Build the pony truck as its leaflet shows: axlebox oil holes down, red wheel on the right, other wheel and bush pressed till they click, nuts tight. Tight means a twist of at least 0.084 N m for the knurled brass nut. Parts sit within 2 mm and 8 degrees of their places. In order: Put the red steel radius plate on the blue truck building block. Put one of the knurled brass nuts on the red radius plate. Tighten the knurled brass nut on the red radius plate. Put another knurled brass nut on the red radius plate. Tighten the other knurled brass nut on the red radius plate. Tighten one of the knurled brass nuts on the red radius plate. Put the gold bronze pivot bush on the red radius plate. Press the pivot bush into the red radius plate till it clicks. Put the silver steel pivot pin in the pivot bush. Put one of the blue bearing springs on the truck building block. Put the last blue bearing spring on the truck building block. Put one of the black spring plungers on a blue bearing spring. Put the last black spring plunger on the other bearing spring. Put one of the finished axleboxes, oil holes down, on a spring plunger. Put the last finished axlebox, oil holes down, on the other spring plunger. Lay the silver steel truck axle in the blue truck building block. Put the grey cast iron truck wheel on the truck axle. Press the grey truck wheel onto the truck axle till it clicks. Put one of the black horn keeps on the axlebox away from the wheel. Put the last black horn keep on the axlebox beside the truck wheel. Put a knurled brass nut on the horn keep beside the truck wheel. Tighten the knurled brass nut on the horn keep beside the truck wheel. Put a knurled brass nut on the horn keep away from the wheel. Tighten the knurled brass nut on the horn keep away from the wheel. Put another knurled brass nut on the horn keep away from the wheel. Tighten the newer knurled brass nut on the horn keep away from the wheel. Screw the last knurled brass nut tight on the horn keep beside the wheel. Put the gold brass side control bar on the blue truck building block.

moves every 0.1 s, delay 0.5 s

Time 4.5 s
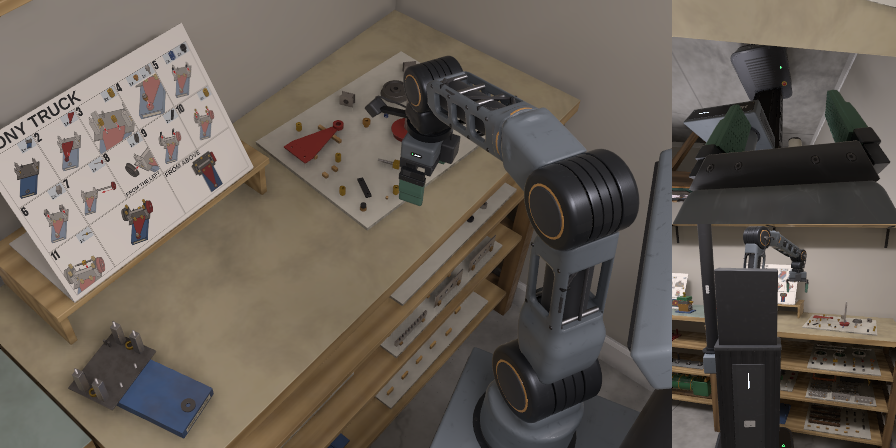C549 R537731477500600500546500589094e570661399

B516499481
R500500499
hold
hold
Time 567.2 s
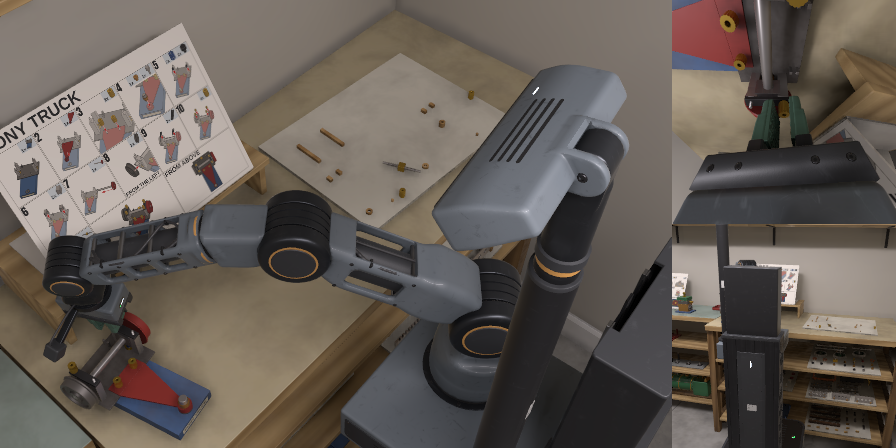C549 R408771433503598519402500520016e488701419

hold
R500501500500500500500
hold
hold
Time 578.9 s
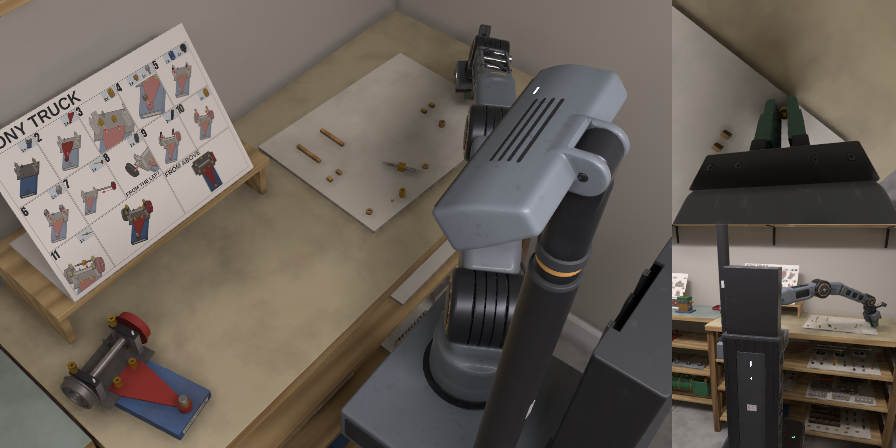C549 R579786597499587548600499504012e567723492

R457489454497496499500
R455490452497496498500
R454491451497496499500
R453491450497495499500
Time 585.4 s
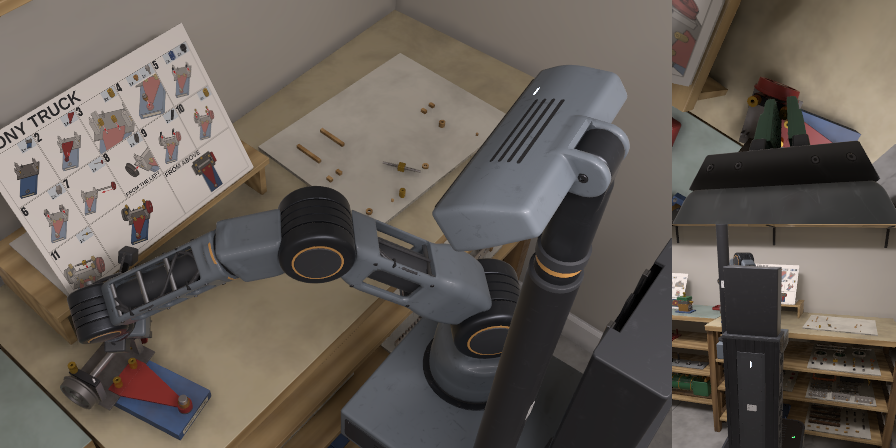C549 R417770430498588547600500504012e494691411

hold
hold
hold
R498500500
R496501499501500501500
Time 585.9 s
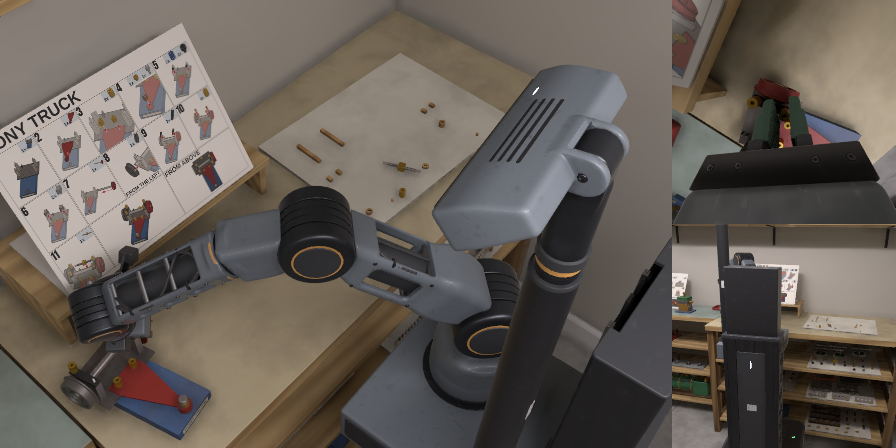C549 R417771430498588547600500504016e494691411

R497506490
R499510481
R502509484
R506503496
R505494514
R501485526
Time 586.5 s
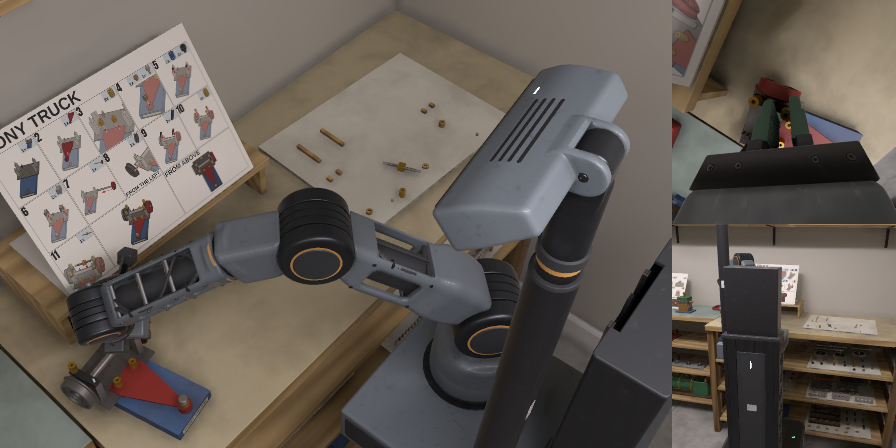C549 R416771430498588548600500504017e494691411

R497487522
R494494508
R495506486
R499515474
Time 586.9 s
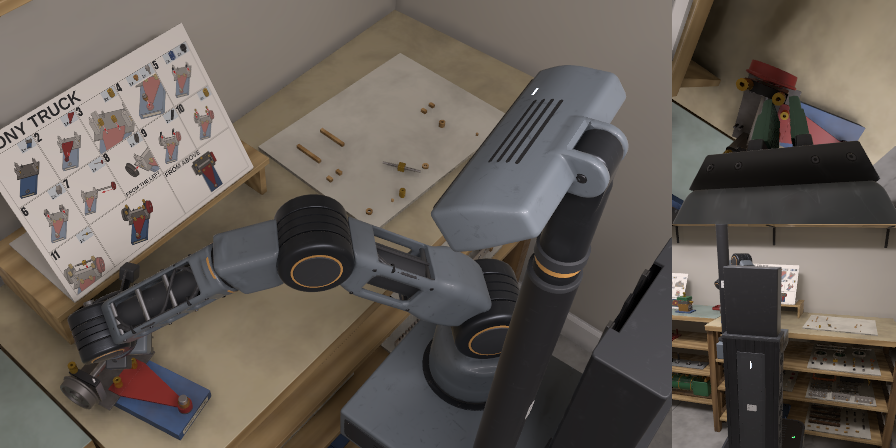C549 R418773425497588548600501505017e494692408

R502514478
R505506493
R505493513
R502485526
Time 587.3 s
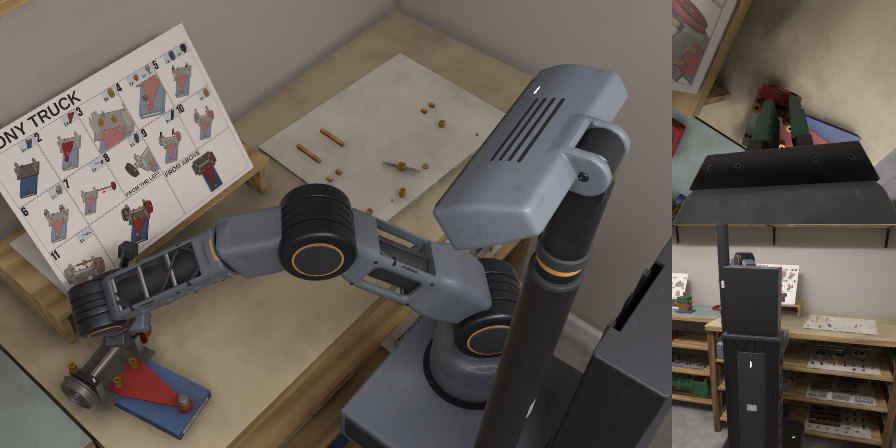C549 R416770432498588548600500504017e494690412

R497487522
R494495507
R495506486
R498515474
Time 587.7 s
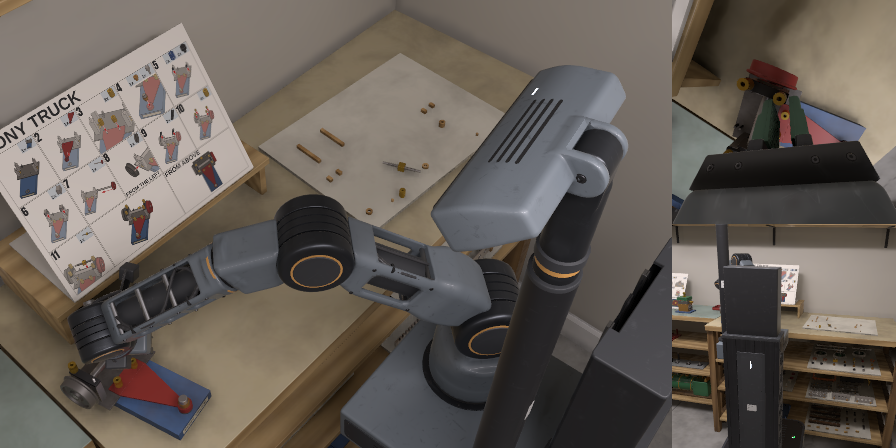C549 R418773425497588548600501505017e494692408

R502513478
R505505493
R505494513
R501486526
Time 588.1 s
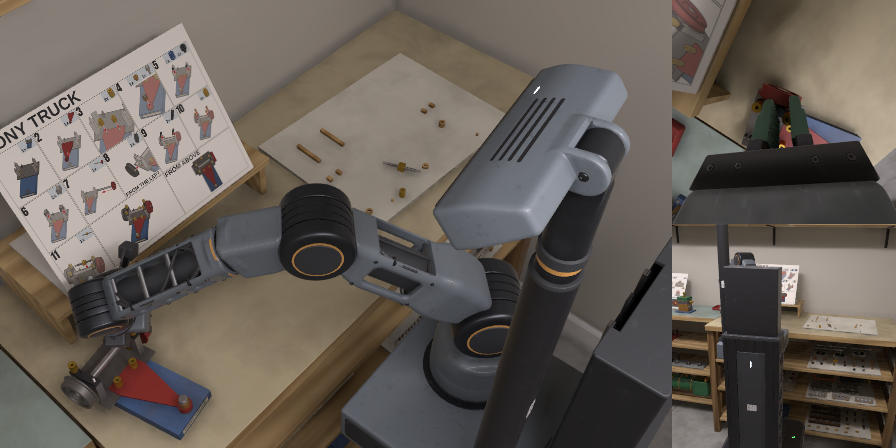C549 R416770431498588548600500504017e495690412

R497488521
R494495507
R495507486
R498515474
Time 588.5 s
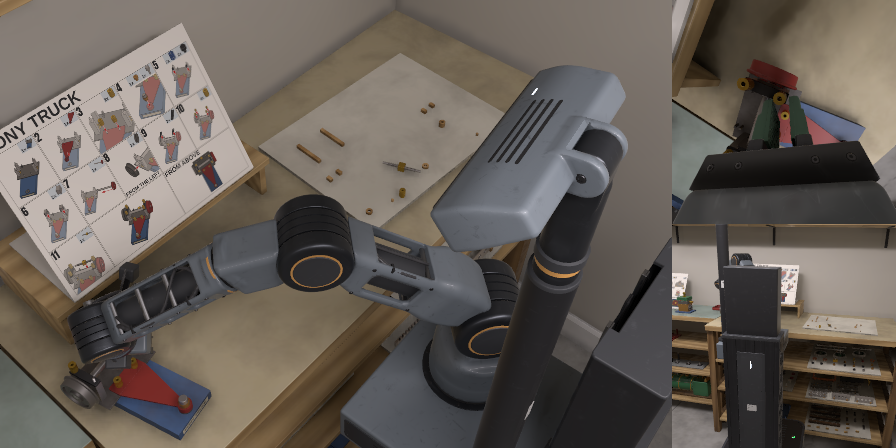C549 R418773425498587548600500504017e494692408

R502513478
R505506493
R504494513
R501486526
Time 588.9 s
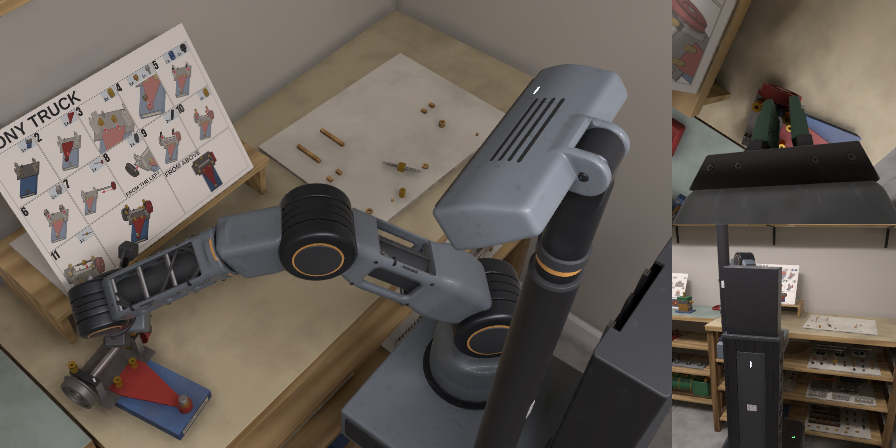C549 R417770431498588548600500504017e495690412

R497488521
R494495506
R494506486
R498514474
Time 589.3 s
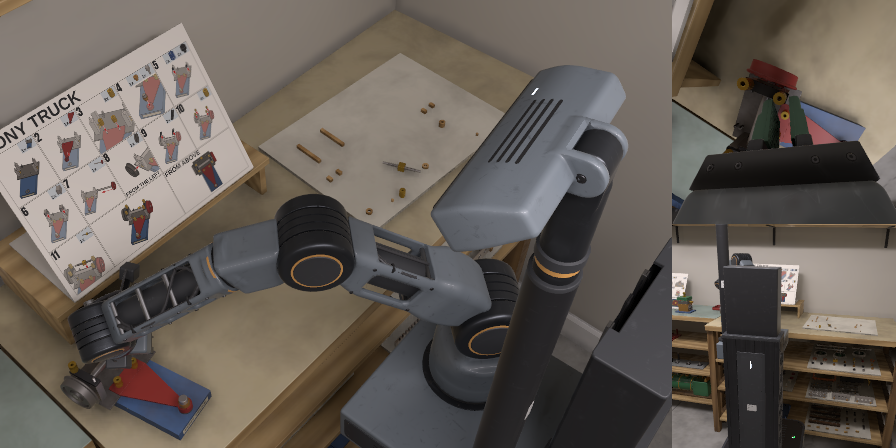C549 R418773425497588548600500504017e494691408

R502513478
R505506492
R504494513
R501486526
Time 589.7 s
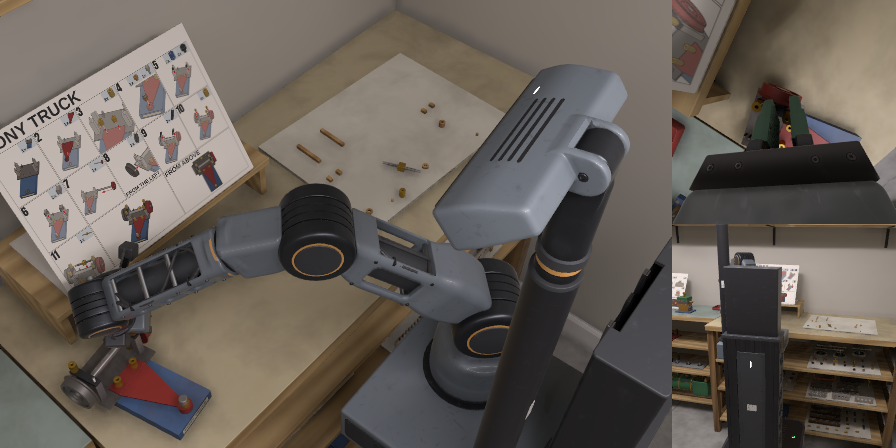C549 R417770431498588548600500504017e495690412

R499489520
R497496506
R498501495
R499504493
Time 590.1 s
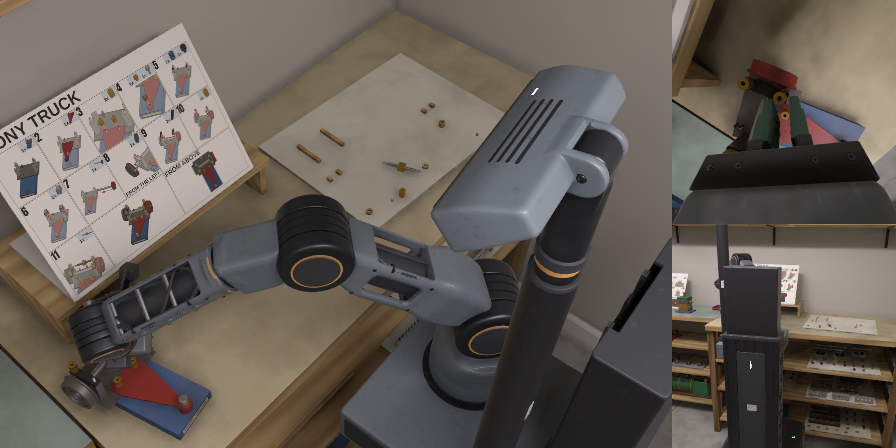C549 R418773425498587548600500504017e494692408

hold
R500501498
hold
hold
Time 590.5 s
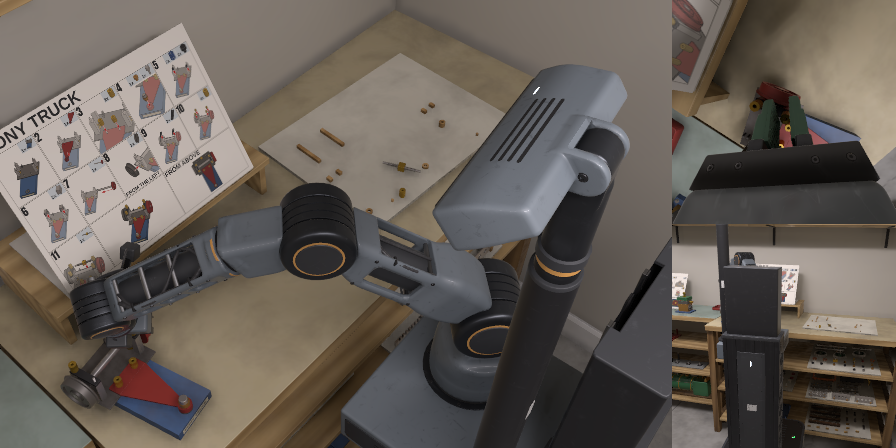C549 R417770431497588548600501504016e495690411

hold
R498500500
R497501499
R497506491
R498510482
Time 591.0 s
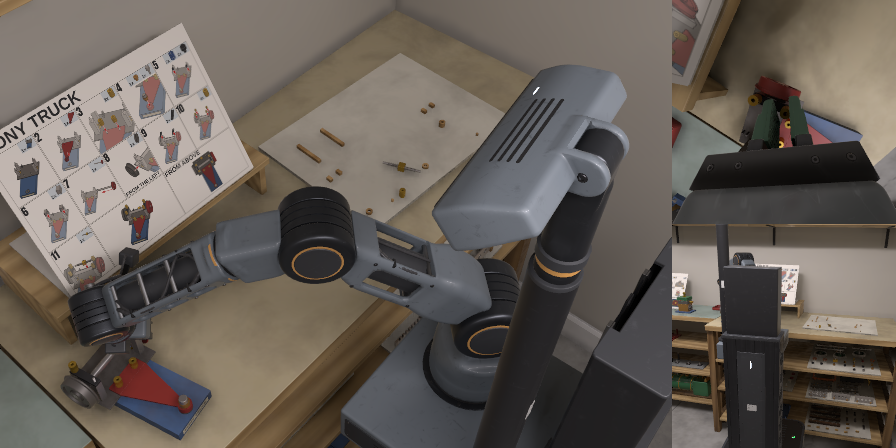C549 R417771430498588548600501504016e494691411

R502509484
R505504496
R505493514
R501485526
R497488521
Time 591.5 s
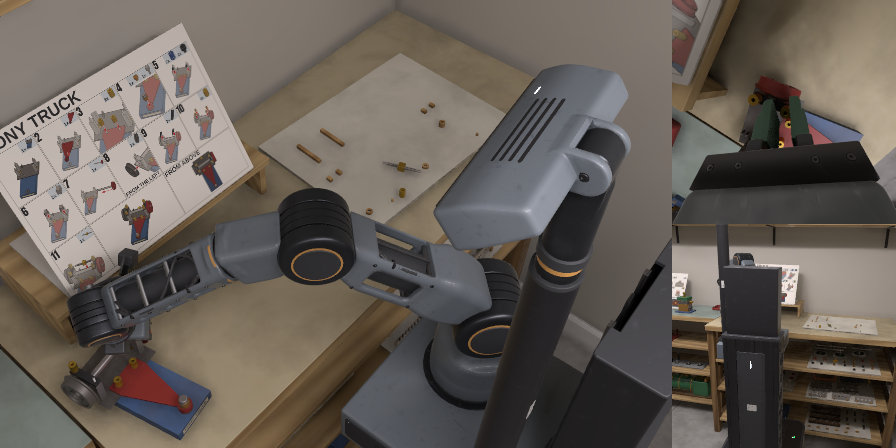C549 R417771429498587548600500504017e494692410

R494495507
R495506486
R498514474
R502512478
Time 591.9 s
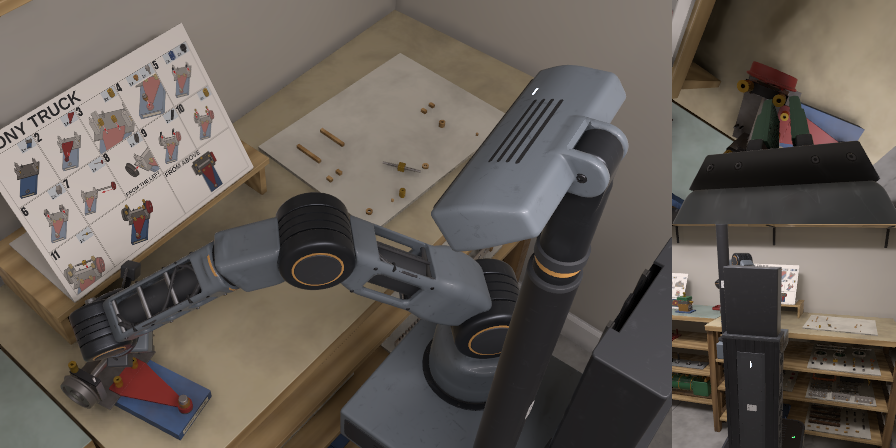C549 R418773427497588548600501505016e495691409

R505505493
R505494513
R501486526
R497488521
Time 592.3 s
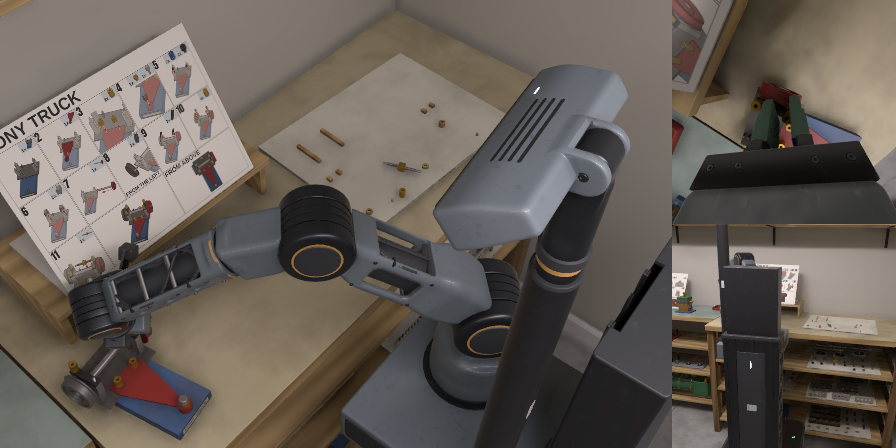C549 R417770430498588548600500504017e494691411

R494495507
R495507486
R498515474
R502513478
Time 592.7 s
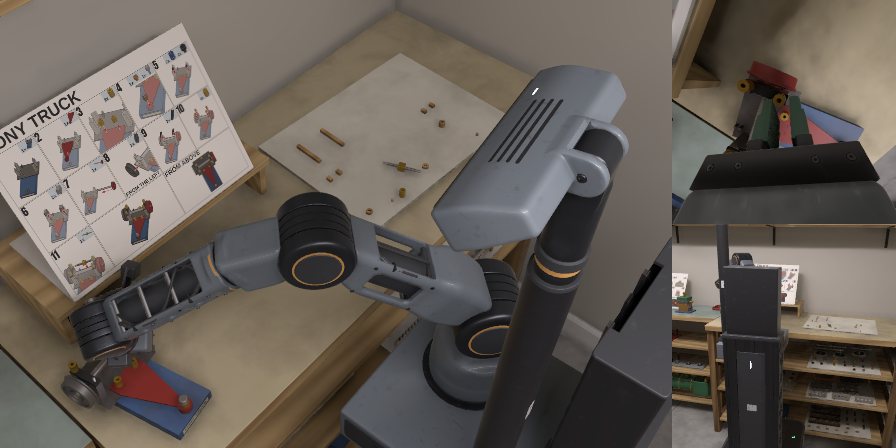C549 R418773427497588548600501505016e495691409

R505506493
R505495513
R501486526
R497488521
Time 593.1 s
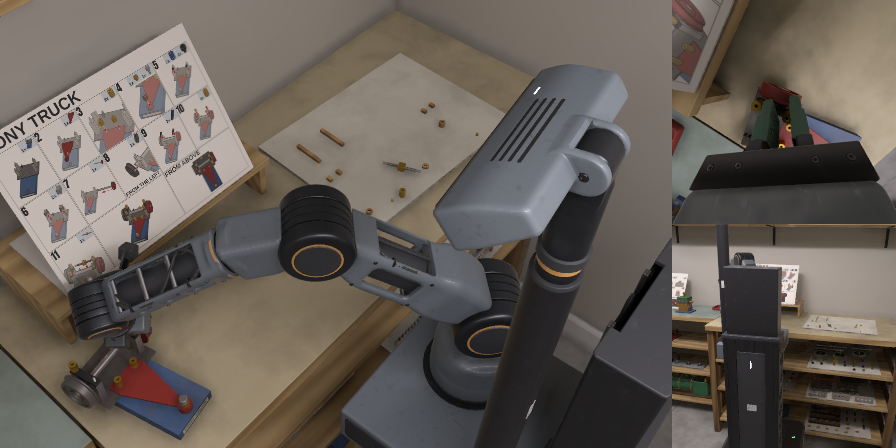C549 R417770432498588548600500504017e494691411

R494495507
R495506486
R498514474
R502513478
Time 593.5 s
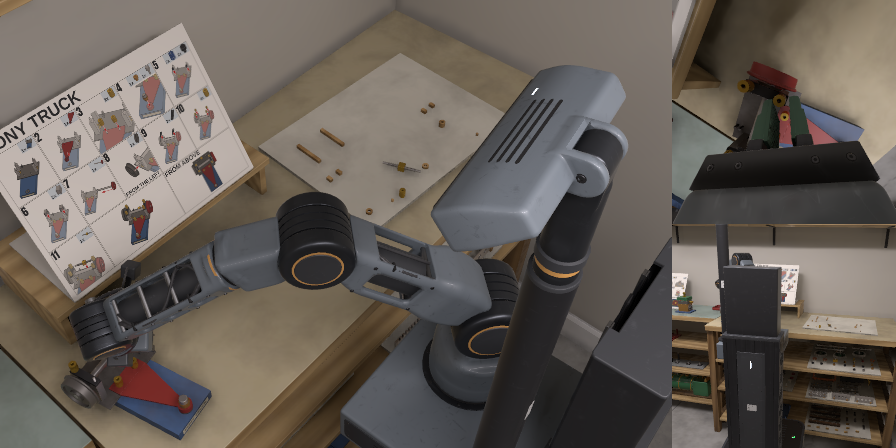C549 R418773427497588548600501505016e495690409

R505507493
R504495513
R501486526
R496488521
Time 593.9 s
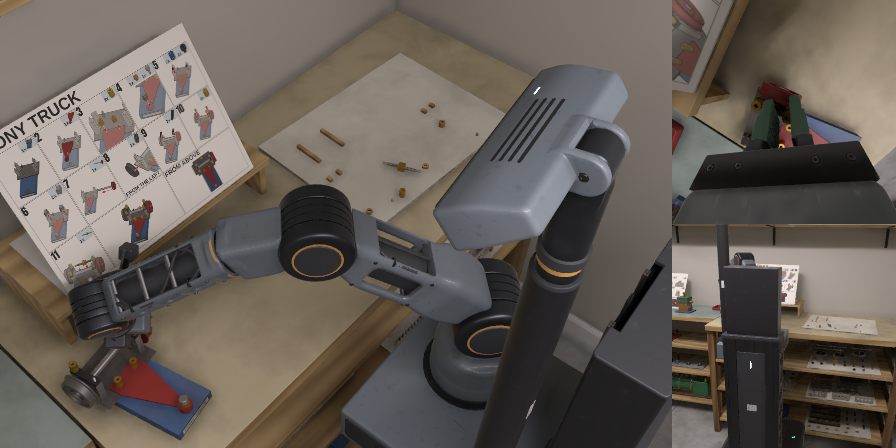C549 R417770430498588548600500504017e494691411

R493495506
R495507486
R498514474
R502513477
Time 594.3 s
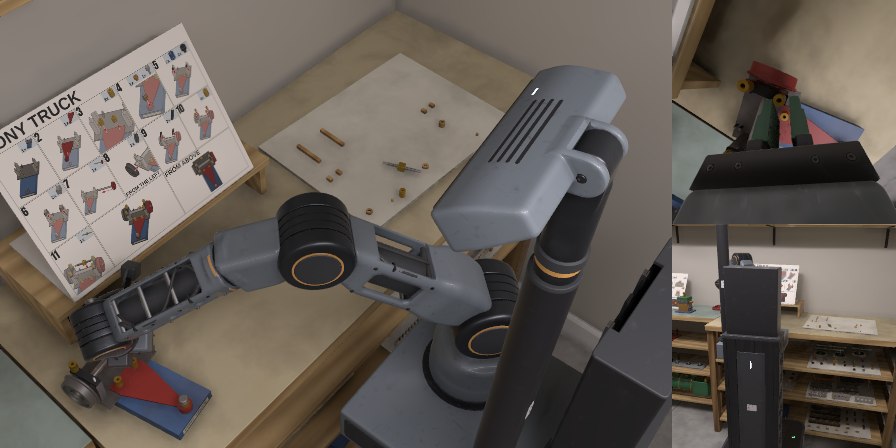C549 R418773425498587548600500504016e495691409

R505505491
R504493512
R501486526
R499489520
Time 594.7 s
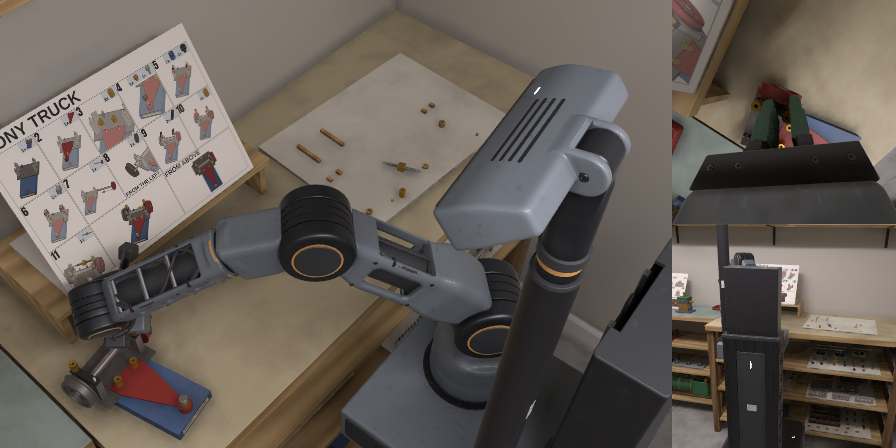C549 R417770432498588548600500504017e494691411

R497496506
R497502496
R499504493
hold
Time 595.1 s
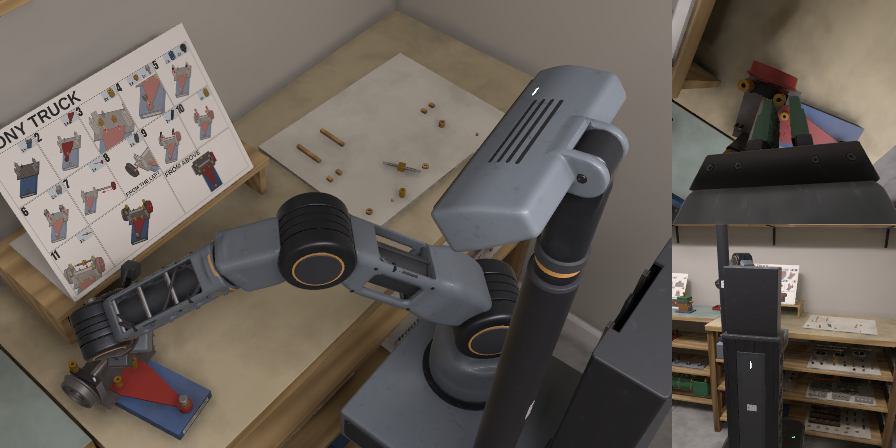C549 R418772427497588548600501504016e495690409

hold
R500501500
hold
hold
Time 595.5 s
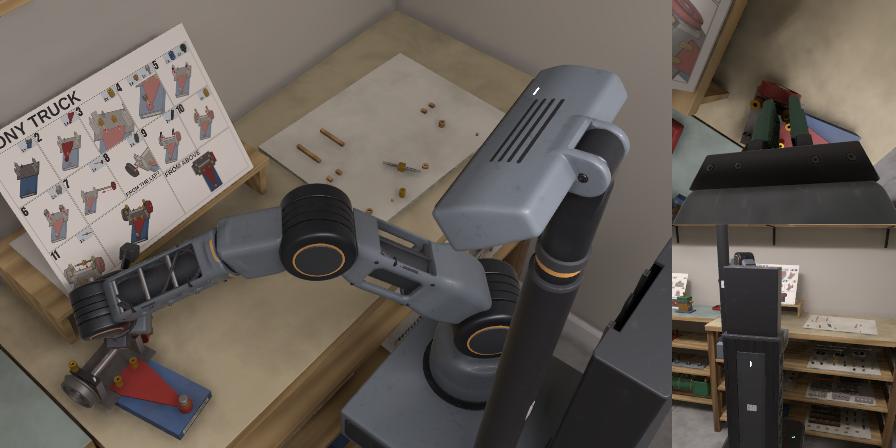C549 R417770431498588548600500504016e495690411

hold
R499500500
R497502499
R498506491
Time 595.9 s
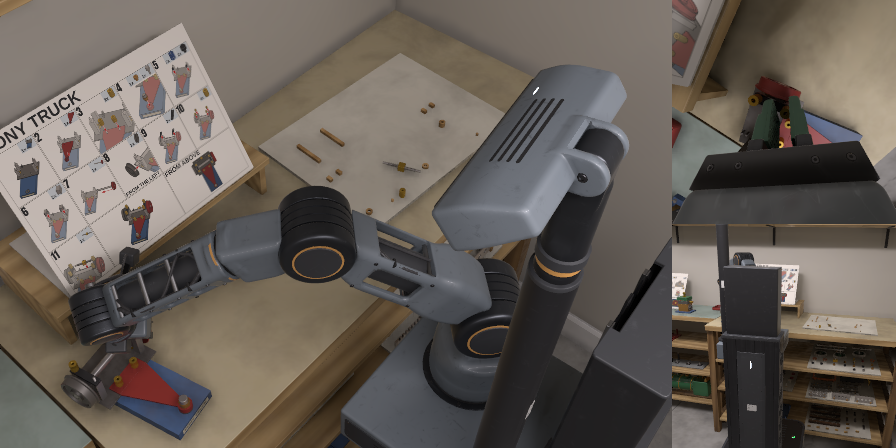C549 R417771430498588548600501504016e495690411

R499510483
R502509485
R506503496
R505492514
R501485526
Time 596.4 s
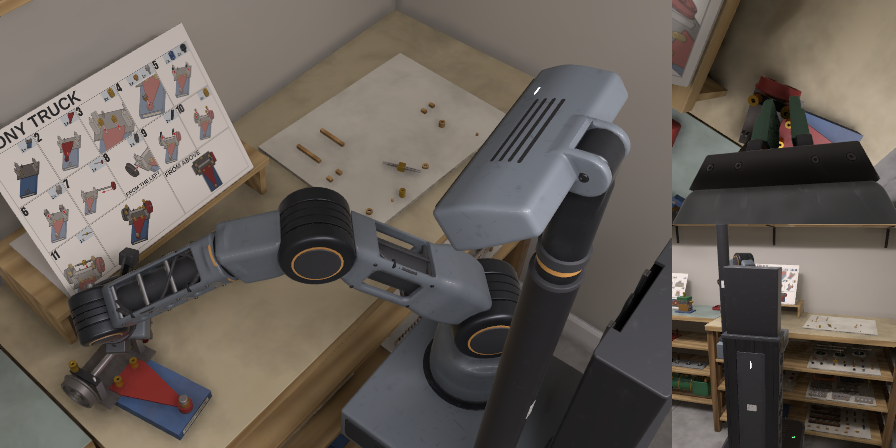C549 R417771430498588548600500504017e494691411

R497488521
R494496508
R495507487
R499514474
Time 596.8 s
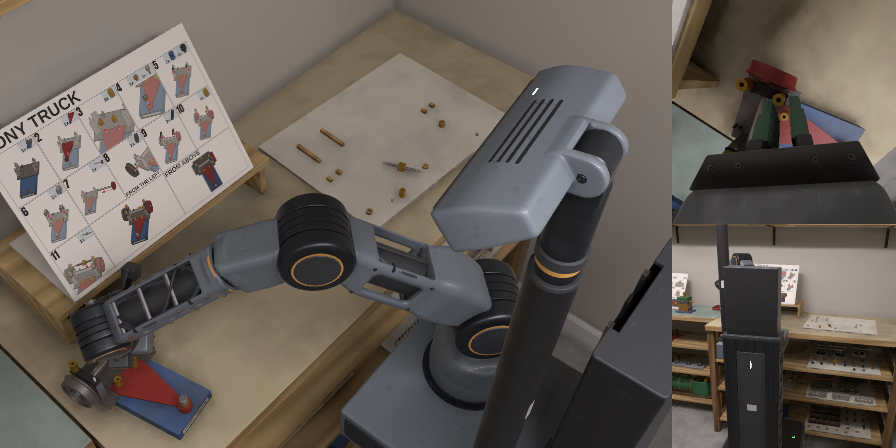C549 R418774426497588548600501505017e494691409

R503513477
R506505492
R505493514499500500500
R501485527
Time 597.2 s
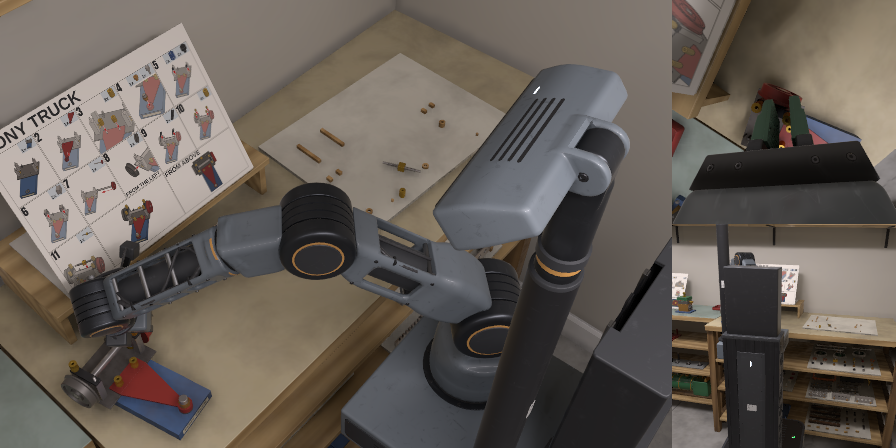C549 R417770432498588548600500504017e495690412

R497488522
R494496507
R495507487
R499514474
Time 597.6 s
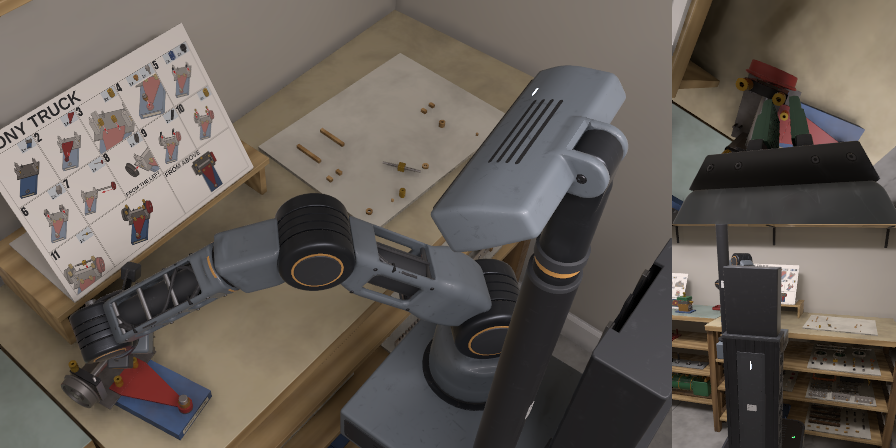C549 R418774426497588548600501505017e494691409

R502512477
R505505491
R505493513
R502486526
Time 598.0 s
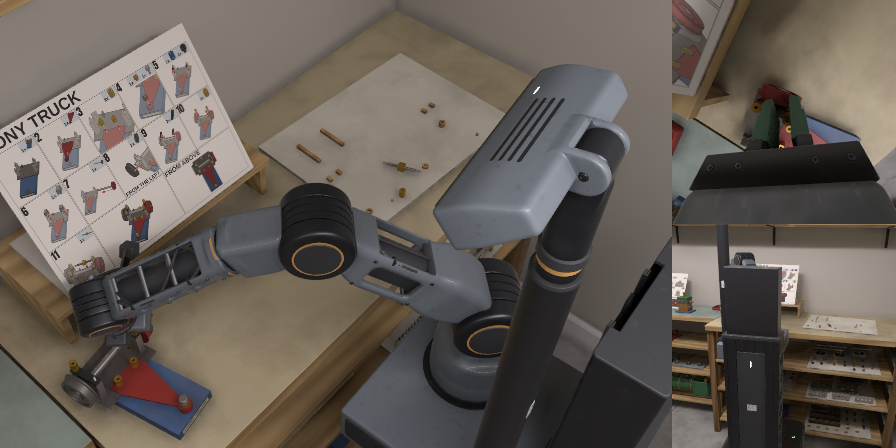C549 R417770432499588548600500504017e495690412

R500489521
R498496508
R498502498
R499503494
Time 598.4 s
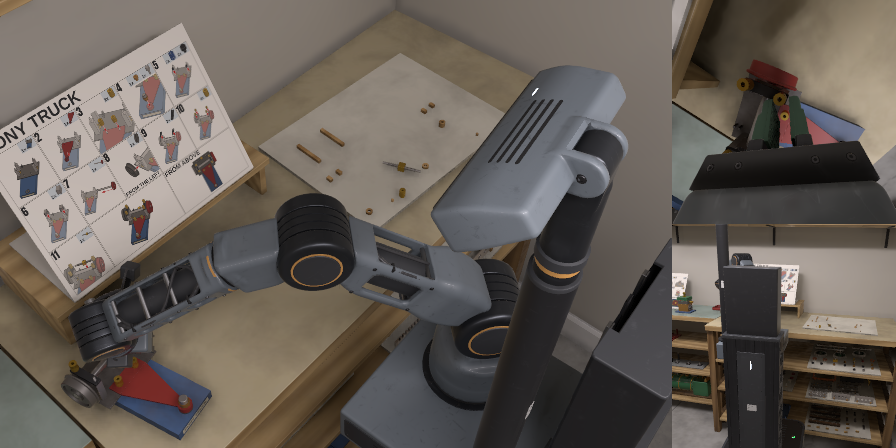C549 R418774426498588548600500504017e494691409

R500502495
hold
hold
hold
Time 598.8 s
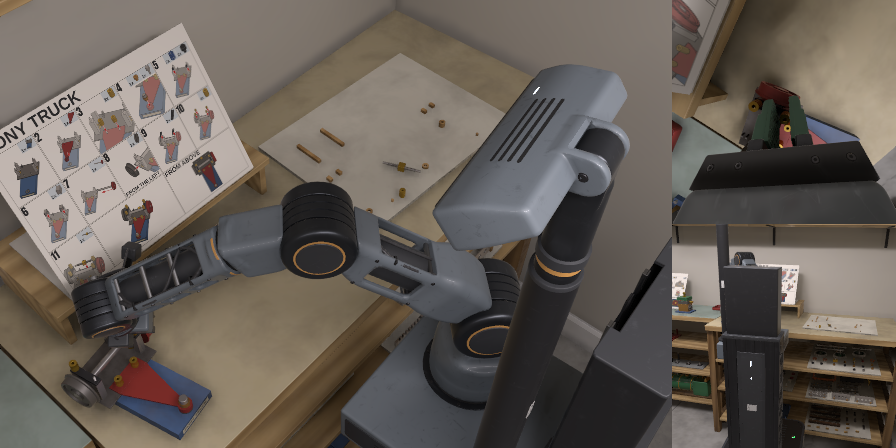C549 R417770432498588548600500504016e495690412

hold
R500500500500496500500
R500500500499491500500
R500499500499484500500
R499499500499479500500
